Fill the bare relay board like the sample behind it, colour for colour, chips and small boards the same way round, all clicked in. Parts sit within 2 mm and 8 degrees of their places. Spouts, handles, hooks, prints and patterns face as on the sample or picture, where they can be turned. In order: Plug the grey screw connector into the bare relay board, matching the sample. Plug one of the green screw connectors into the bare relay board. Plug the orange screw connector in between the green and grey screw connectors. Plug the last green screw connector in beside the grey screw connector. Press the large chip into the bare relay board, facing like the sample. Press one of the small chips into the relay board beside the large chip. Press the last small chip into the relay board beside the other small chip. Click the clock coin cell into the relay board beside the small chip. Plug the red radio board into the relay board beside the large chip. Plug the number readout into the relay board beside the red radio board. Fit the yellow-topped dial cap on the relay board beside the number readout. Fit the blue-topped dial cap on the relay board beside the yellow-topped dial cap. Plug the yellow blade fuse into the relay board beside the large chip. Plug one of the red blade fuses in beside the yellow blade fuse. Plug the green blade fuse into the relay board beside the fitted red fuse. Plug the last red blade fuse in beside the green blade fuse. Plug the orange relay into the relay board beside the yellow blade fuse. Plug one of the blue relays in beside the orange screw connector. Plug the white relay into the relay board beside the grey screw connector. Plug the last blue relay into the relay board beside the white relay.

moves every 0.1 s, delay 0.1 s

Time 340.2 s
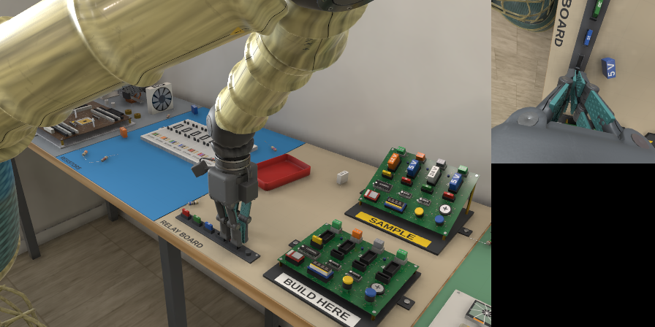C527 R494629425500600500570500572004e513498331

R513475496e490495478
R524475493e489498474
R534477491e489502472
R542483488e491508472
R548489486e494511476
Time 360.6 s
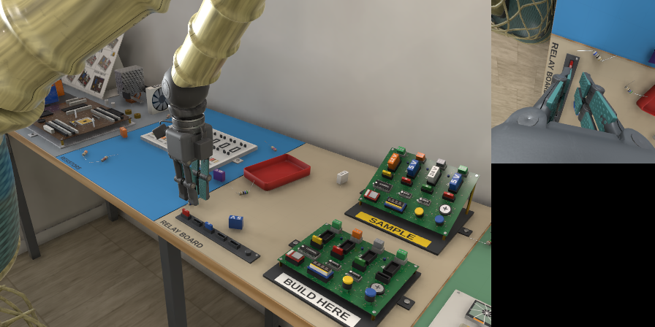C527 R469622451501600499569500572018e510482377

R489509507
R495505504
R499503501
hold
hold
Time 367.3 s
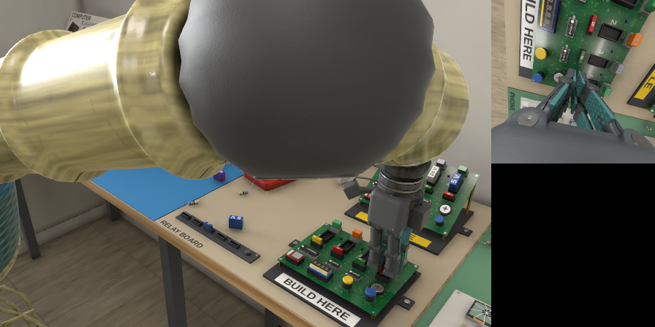C527 R558625395499600500569501572004e506514301

R500501501
R499501502
R498501500
R499502499
R499504499500498500500
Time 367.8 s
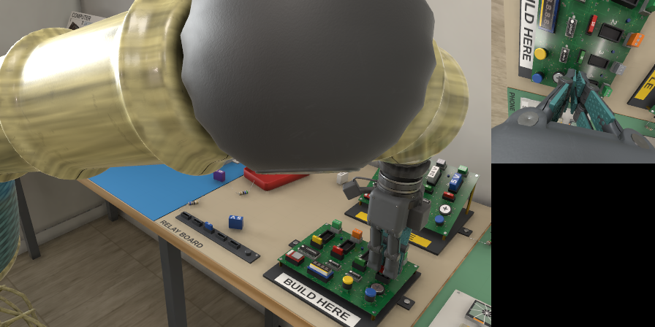C527 R558625395500600500569500572004e505514301

R500507501500497500500
R500507501
hold
hold
R500515500500501500500
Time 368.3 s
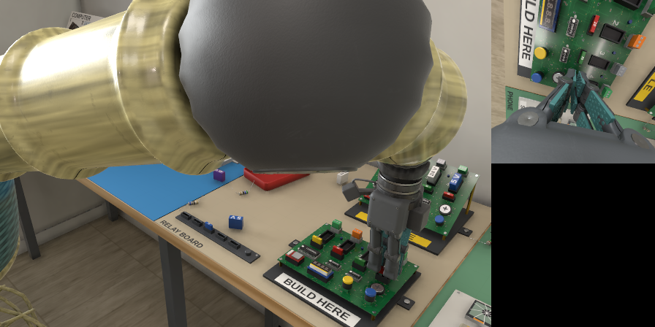C527 R558625395500600500567500574004e506514301

R500522500500503500500
R499523500e505509503
Re504510501
R500511499
R500503499
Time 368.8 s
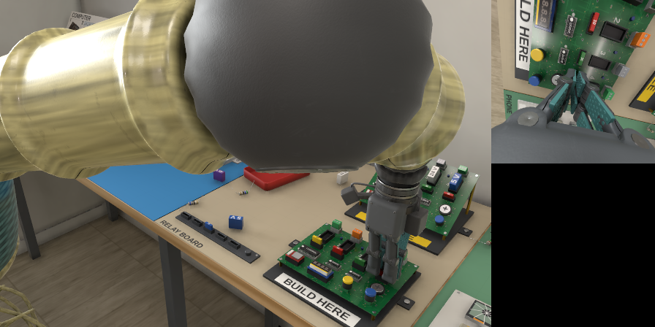C527 R558627395501600500569500572004e507515302

R500500500
R500498500
R500497500
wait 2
R499499500
hold
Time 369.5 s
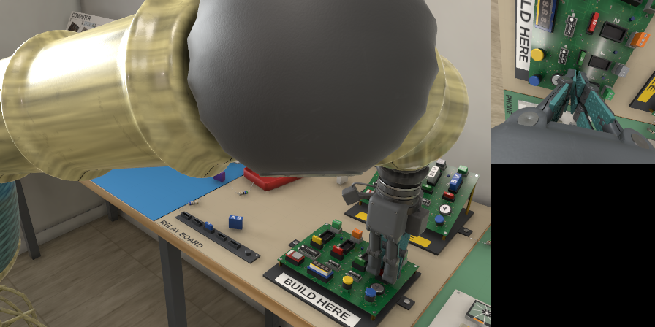C527 R558627395500600500569500572004e506514302

hold
hold
R499499500
hold
hold
hold
R499499500500500500512
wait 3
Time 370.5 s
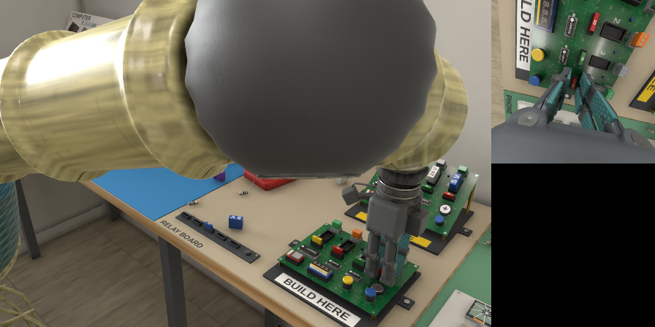C527 R558627395500600500569500572018e506515301

hold
R500497500
R500493500
R499488502
R496483504
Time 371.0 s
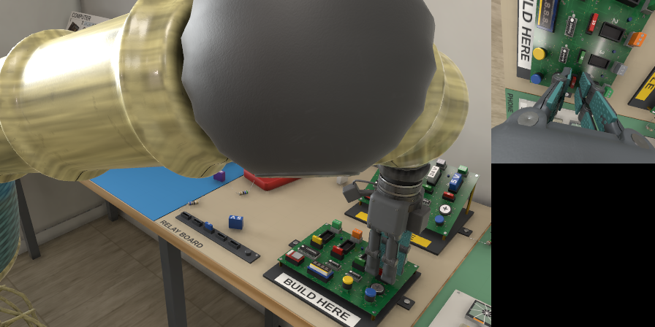C527 R558624395500600500569500572018e505514301

R490480511
R482480519500501500508e499487507
R473484530e503484517
R465490540500502500500e507479528
R459495546e509475537
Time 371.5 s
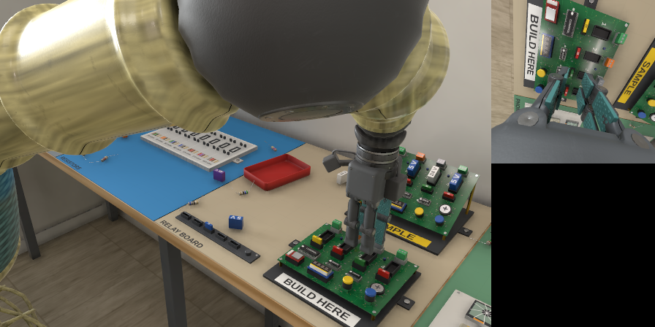C527 R544615411501600500571500571026e506505308

R456498549500502501500e511477545
R454500551500502501500e511478548
R454500551501502501500e509479551
R454500551501502501500e507480553
R454500551e506483556
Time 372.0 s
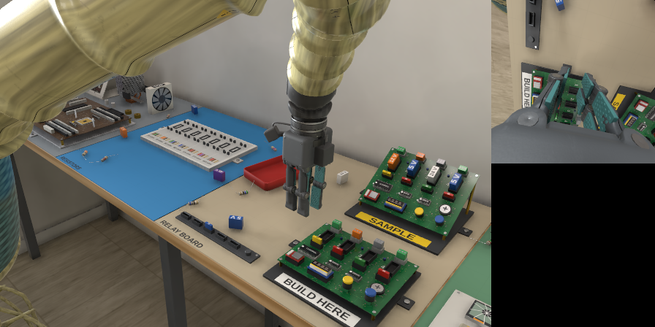C527 R520615438500600499573500568026e511492336

R454501551501502500500e503483559
R455501551e501485561
R454501551501502501500e498487561
R454501551501502501500e495489562
R455501551501502501500e492492562
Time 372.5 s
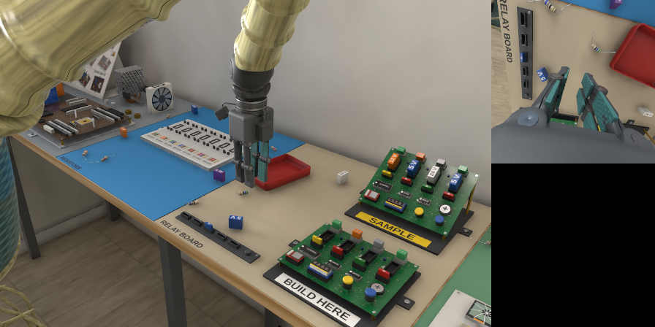C527 R496616466500600499576500565026e511483371

R455500551501502501500e489493562
R454501551501502501500e487495561
R454501551501502500500e484497560
R455501551501502500500e482500559
R455500551501502501500e480501557
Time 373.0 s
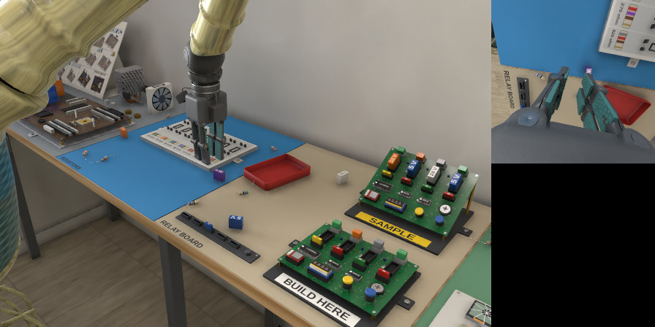C527 R471616494500600500578500562026e502480405

R455501551501502501500e477503556
R455501551501502500500e475505554
R455501551501502500500e474508552
R455501551501502501500e472509550
R455501551501502501500e471510548
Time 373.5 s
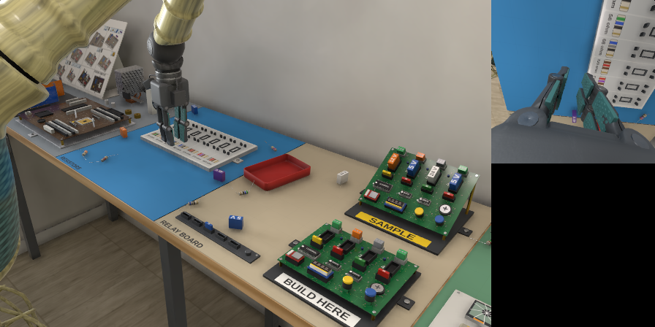C527 R447617521500600499580500559026e488483435

R455501551501502500500e469512547
R455501551501502500500e468514545
R455501551501502500500e467516543
R456501551501502500500e465517541
R456501551501502501500e464519539
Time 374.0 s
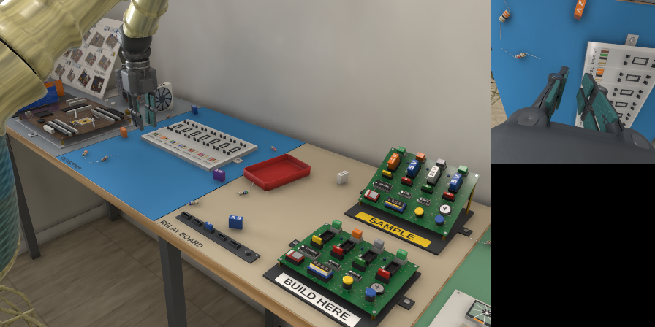C527 R425617546500600499582500557026e470491459

R456502550501502501500e463521538
R459503547501502500500e464521534
R465505540501502500500e468521529
R472506532e475520522
R483507521501501500500e487518515
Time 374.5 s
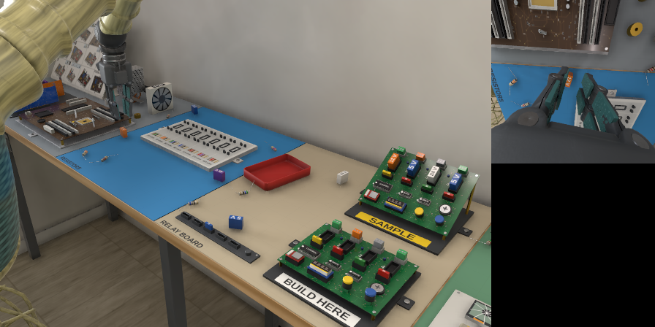C527 R404620569500600499584501554026e452503477

R492506512e497515508
R497504505e504511503
R499502501e507508500
Re505504500
hold
